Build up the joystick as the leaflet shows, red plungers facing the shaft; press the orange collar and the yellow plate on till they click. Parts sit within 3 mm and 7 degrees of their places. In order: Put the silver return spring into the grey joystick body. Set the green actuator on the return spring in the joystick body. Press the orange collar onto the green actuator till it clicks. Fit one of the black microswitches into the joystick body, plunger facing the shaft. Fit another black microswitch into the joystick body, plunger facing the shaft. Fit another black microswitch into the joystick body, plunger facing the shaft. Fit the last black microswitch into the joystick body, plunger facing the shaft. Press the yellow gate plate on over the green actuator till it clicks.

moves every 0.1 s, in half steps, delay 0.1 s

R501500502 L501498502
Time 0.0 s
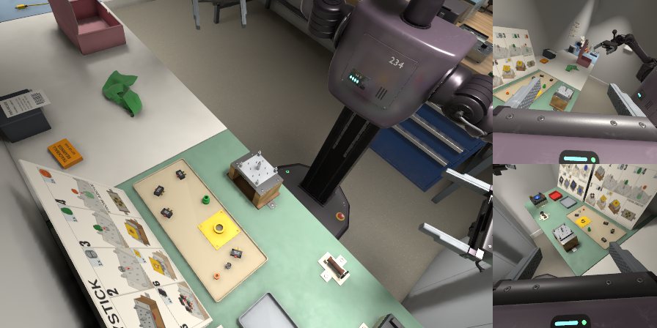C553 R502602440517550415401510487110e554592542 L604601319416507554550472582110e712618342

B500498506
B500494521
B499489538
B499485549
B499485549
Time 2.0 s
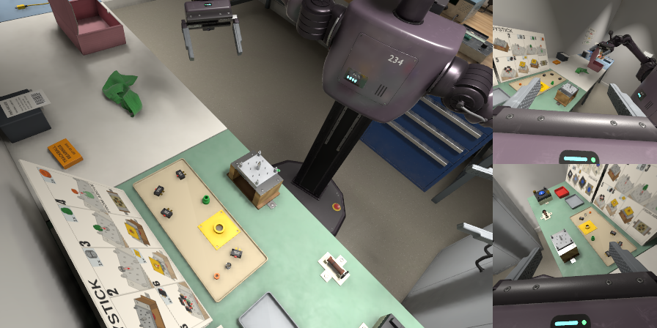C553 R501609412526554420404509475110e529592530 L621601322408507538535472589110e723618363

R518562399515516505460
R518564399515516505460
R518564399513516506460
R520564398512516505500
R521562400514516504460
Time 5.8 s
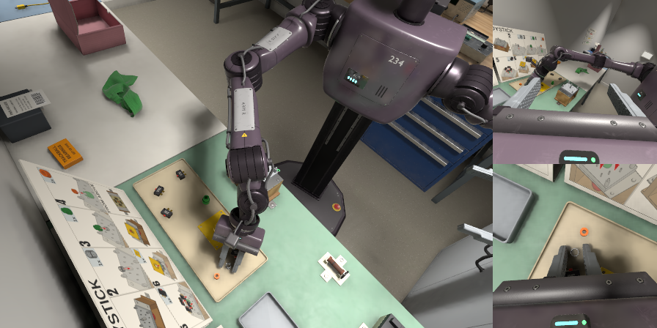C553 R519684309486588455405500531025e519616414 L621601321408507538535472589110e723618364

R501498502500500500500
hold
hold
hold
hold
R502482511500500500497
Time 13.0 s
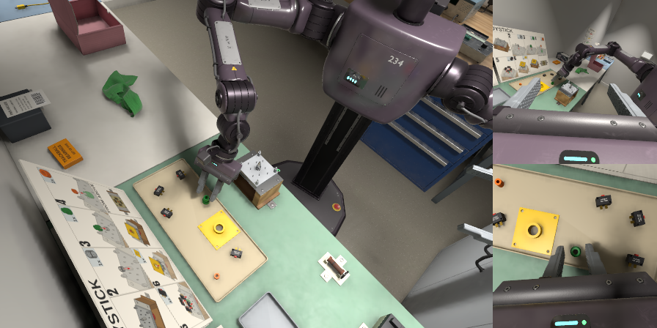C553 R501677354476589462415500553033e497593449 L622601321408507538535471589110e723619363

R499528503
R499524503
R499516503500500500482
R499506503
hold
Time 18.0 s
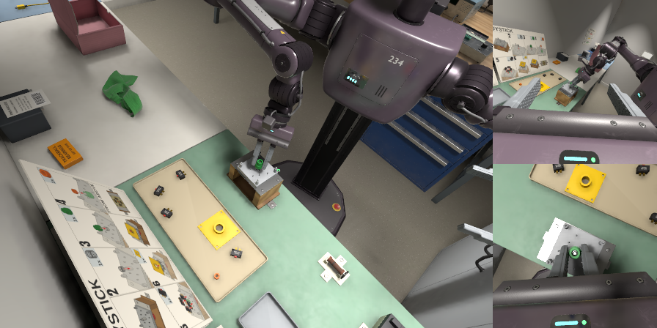C553 R536660371485590458406500534020e498581454 L621601321408507538535472589110e723619363

R500502504
R500508504
R499510503
R499508503
R501508502
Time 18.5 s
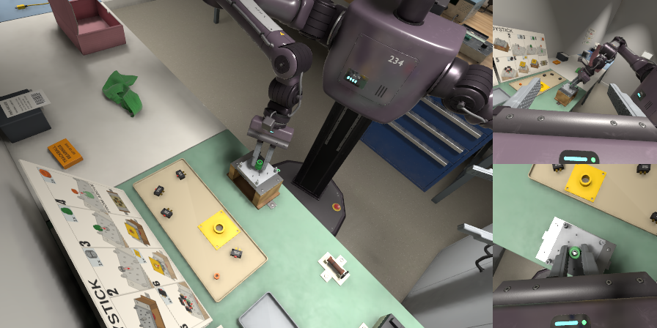C553 R536661372485590458406500534020e498582454 L621601321408507538535472589110e723619363

R501508502
hold
R499502503
hold
hold
R499500503500500500510
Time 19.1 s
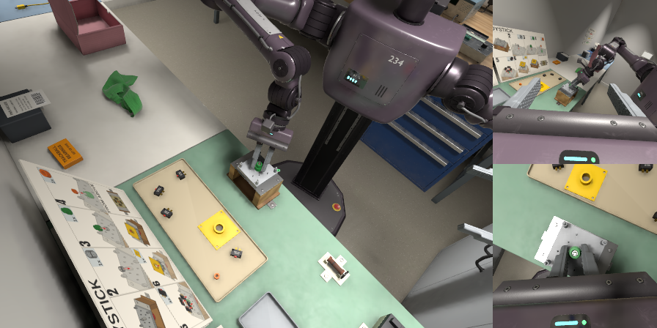C553 R536663371485590458406500534020e498582453 L622601321408507538535471589110e723619363

R499500503500500500506
hold
hold
R499494503
R500472504
R497456495
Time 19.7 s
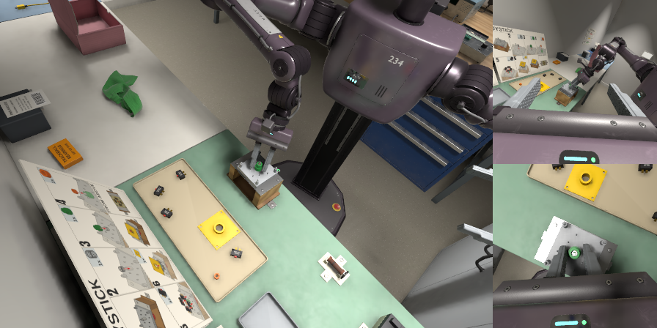C553 R536662372485590458406500534026e498582453 L621601321408507538535471589110e723619363

R486462460
R475482424
R465506400497500499500e516502440
R461522389e522508430
R459528385e527514422
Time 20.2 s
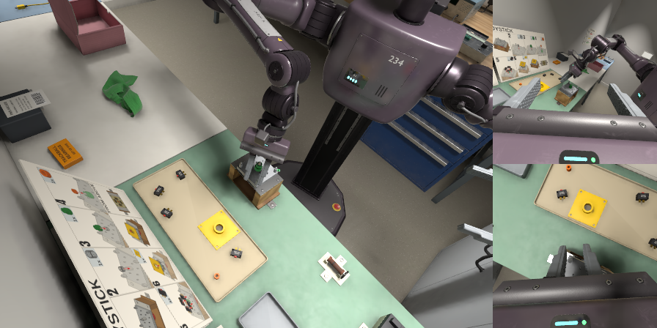C553 R530657353485589458406500534026e501580446 L621601321408507538535471589110e723619363

R461532389498500501500
R461534389497500502500
R459538390
R460542391
R464544398
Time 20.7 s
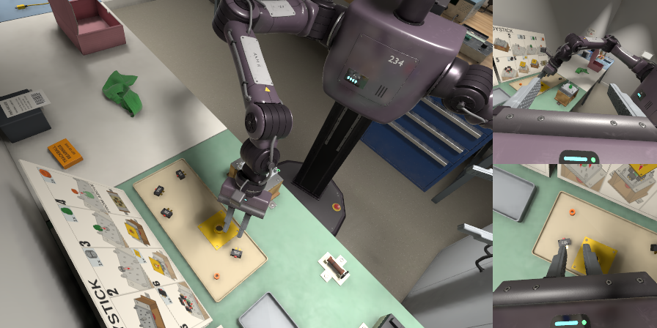C553 R519667321485589457406500534026e510586423 L621601321408507538535472589110e723619363

R469542414497498502500
R476538435
R485534462
R493528483
R496514498
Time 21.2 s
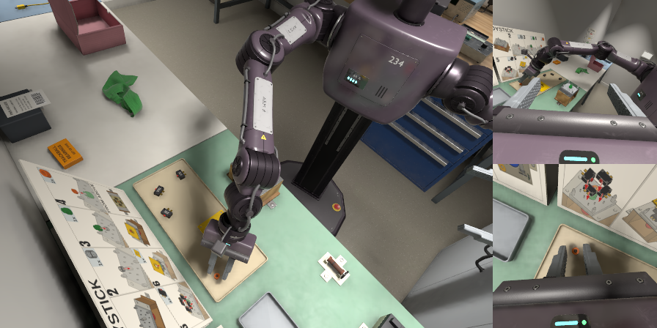C553 R512678302485589456406500533026e526597406 L622601321408507538535471589110e723619363

hold
hold
hold
R501510502
R502520503
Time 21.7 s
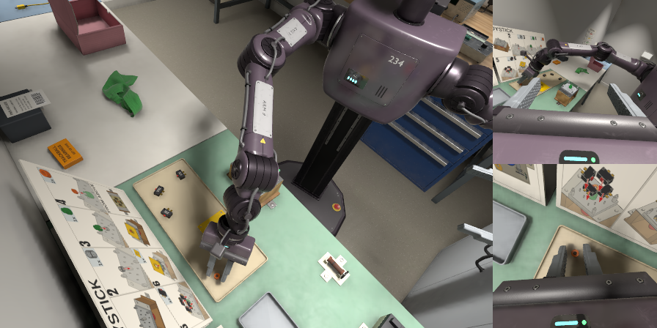C553 R512680302484588456406500533026e527599405 L621601321408507538535472589110e723619363

R500520504
R499514505500500500474
R500508504
hold
hold
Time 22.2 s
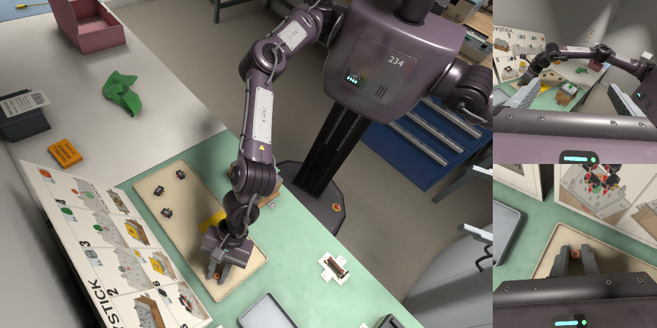C553 R512684301485589456406500533014e528601404 L621601321408507538535472589110e723619363

hold
hold
R500494504
R502480511
R506464522
R514452552
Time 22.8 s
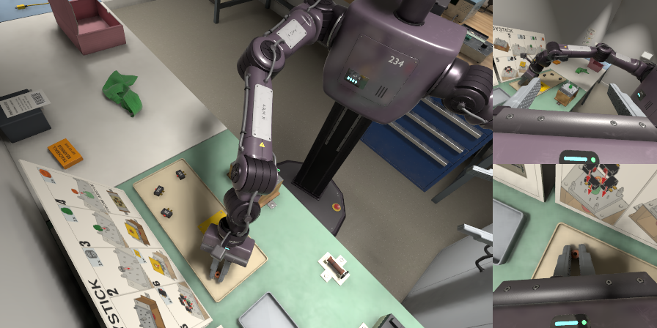C553 R513682302484588456406500533012e527600405 L621601321408507538535471589110e723619363

R525444580499502498500e429464564
R530442600
R534446607
R538452610
R538456610
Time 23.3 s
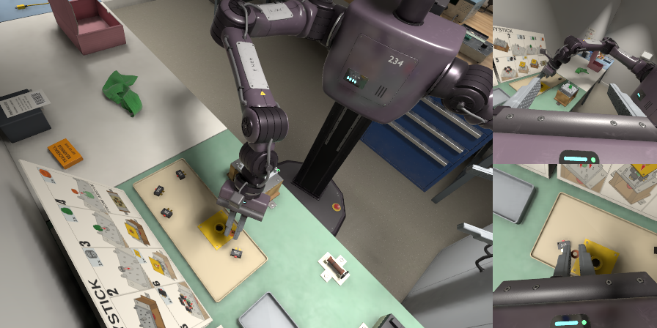C553 R520667326484588455406500534012e509590424 L621601321408507538535472589110e723619363

R536458611
R535462613e476468567
R534464612e482466566
R534468607
R531476593
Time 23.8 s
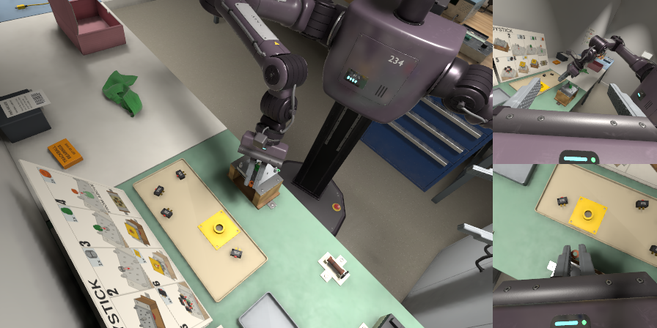C553 R530656356484588455406500534012e500582445 L621601321408507539535472589110e723619363

R525484576
R517496553
R509504532
R505506516
hold
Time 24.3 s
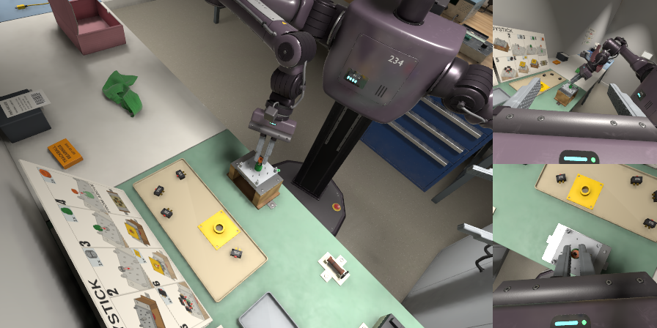C553 R536654371485588456406500534012e498582456 L621601321408507538535471589110e723619363

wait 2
R499500503
R499502503
R498504501
R498506501
R501508502
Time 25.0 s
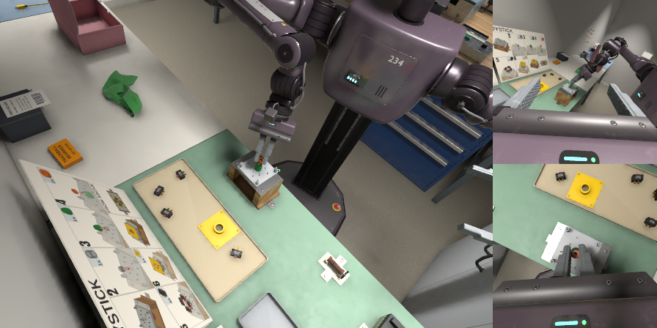C553 R536655371485588456406500534012e498582455 L621601321408507538535472589110e723619363

R502510503
hold
R499502503
hold
hold
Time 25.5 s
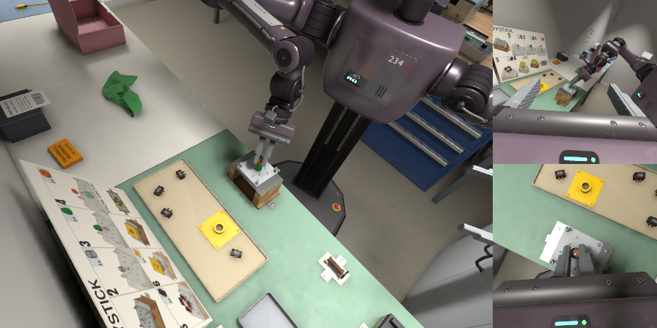C553 R536657371485588456406500534012e498583455 L621601321408507538535471589110e723619363

hold
R499504503
R500510504
R500514504
R500520504
R501522506
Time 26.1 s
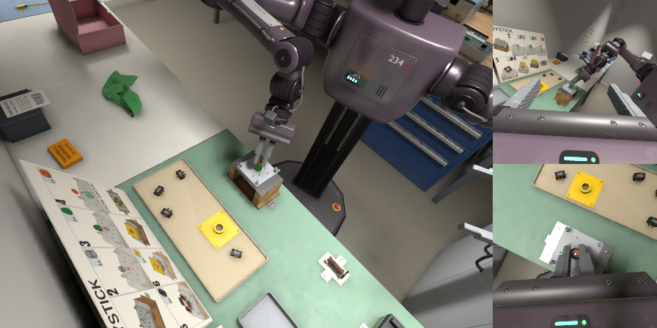C553 R536657371484588455406500534012e497583455 L622601322408507538535472589110e723619363

R500524504
hold
hold
R500516504
R500510504
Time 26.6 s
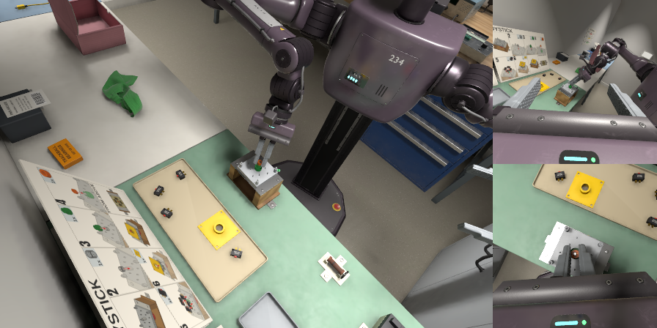C553 R536657371484587454406500534012e497584455 L622601322408507538535472589110e723618363

R500504504
R500500504e504490495
R501496502e505490493
R501494502
hold
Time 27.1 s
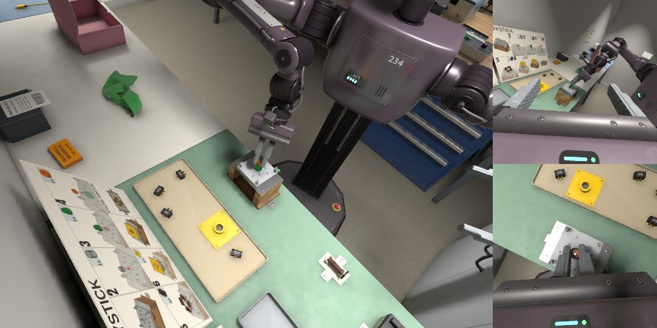C553 R536657371484589456406500534012e498582455 L621601321408507538535472589110e723619363

hold
R500498504500500500500
hold
hold
hold
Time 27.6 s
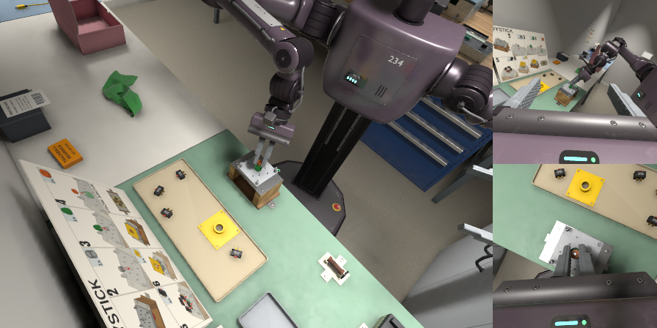C553 R536657371485589456406500534012e498582455 L621601321408507538535472589110e723619363

R499498503
hold
hold
hold
hold
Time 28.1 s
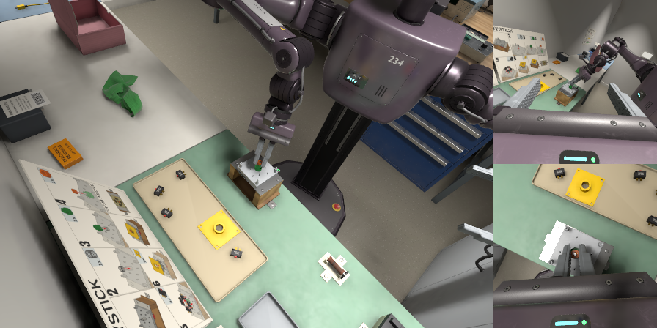C553 R536657371485589457406500534012e498582455 L621601321408507538535471589110e723619363

hold
hold
hold
hold
R499498503500500500510
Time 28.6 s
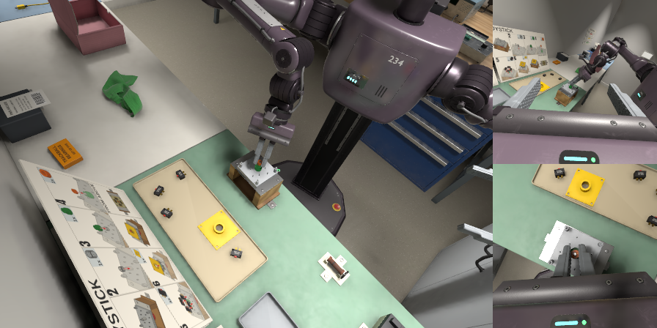C553 R536657371485589457406500534012e498582455 L621601321408507538535471589110e723619363

R499498503500500500507
hold
hold
R499492503498500501500
R499476498
R496476477
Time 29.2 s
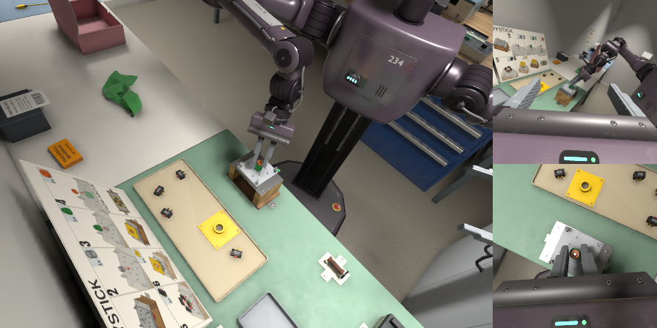C553 R535657371484589456406500534019e498582455 L621601321408507538535472589110e723619363

R488502440500498500500
R482526413500494500521
R478540402500494500500
R479544399498494501500e520520431
R480546401497494499500e527520427
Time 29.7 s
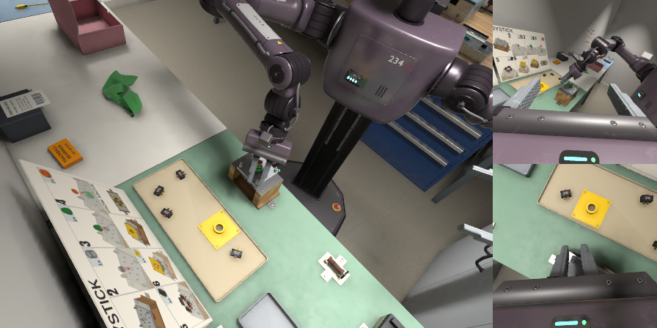C553 R532659353486589456405500531019e500584443 L621601321408507538535471589110e723619363

R479546404497494499500
R479548408498494501500
R482546416
R485540430498496501500
R488534451
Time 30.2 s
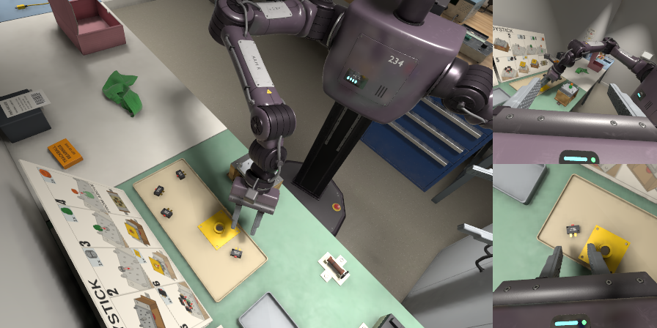C553 R526672326488589455404500527040e509590424 L621601321408507538535472589110e723619363

R494528473
R496520489
hold
hold
hold
